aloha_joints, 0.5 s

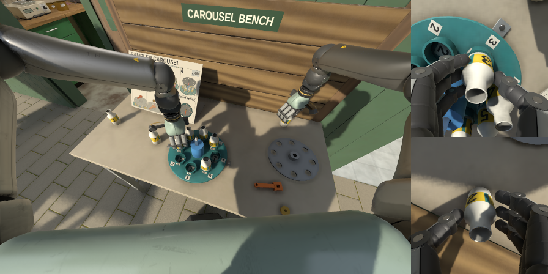R joints 107 46 -129 64 -70 22 2, 612 -470 58, 1 1 -100, -29 96 1, 43, tips 0 -31 145, 23 29 146, 0 29 147, -23 29 147. L joints 112 22 -119 109 -63 15 4, 482 91 74, -3 -1 -100, 99 17 -3, 38, tips 0 27 145, 23 -22 146, 0 -29 148, -23 -19 146. Torso joints 719. Base. Camera 129 -6 586, 58 -3 -81, -6 -100 0
[1.962, 0.382, -2.083, 1.897, -1.107, 0.257, 0.074, 0.30, 0.000, 0.027, 0.145, 0.023, -0.022, 0.146, 0.000, -0.029, 0.148, -0.023, -0.019, 0.146, 1.864, 0.795, -2.250, 1.120, -1.218, 0.389, 0.030, 0.34, 0.000, -0.031, 0.145, 0.023, 0.029, 0.146, 0.000, 0.029, 0.147, -0.023, 0.029, 0.147, 0.719, 0.000, 0.000, 0.000]

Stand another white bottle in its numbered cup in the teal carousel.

[1.960, 0.385, -2.081, 1.908, -1.108, 0.252, 0.082, 0.34, 0.000, 0.029, 0.144, 0.023, -0.025, 0.146, 0.000, -0.030, 0.147, -0.023, -0.025, 0.146, 1.869, 0.798, -2.249, 1.126, -1.222, 0.387, 0.031, 0.17, 0.000, -0.018, 0.142, 0.023, 0.023, 0.145, 0.000, 0.021, 0.145, -0.023, 0.022, 0.145, 0.719, 0.000, 0.000, 0.000]
